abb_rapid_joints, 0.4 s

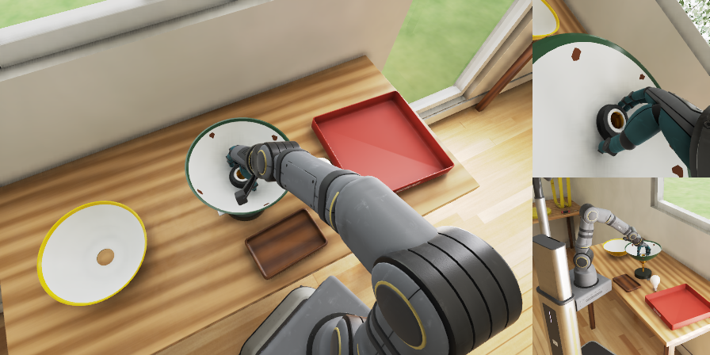R joints 53 5 33 127 17 14 -26, 455 -114 148, -1 0 -100, 99 -17 -1, 66, tips 13 0 105, 20 78 106, 6 79 106. Torso joints 534. Base. Camera 180 107 797, 32 -34 -88, -71 -70 1
MoveAbsJ [53.0,4.9,33.1,126.7,16.9,13.8,-26.3], vmax, fine, tool0;
g_MoveTo 65.9;
Set_thumb [13.0,0.0,104.5];
Set_index [20.0,78.4,105.7];
Set_middle [5.6,78.7,105.6];
Set_torso [534.1];
Set_base [0.0,0.0,0.0];

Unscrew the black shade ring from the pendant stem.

MoveAbsJ [27.6,3.9,16.0,127.1,-46.0,20.1,62.2], vmax, fine, tool0;
g_MoveTo 66.2;
Set_thumb [12.9,0.1,104.5];
Set_index [20.0,78.9,105.7];
Set_middle [5.6,78.5,105.6];
Set_base [-0.1,0.0,0.0];
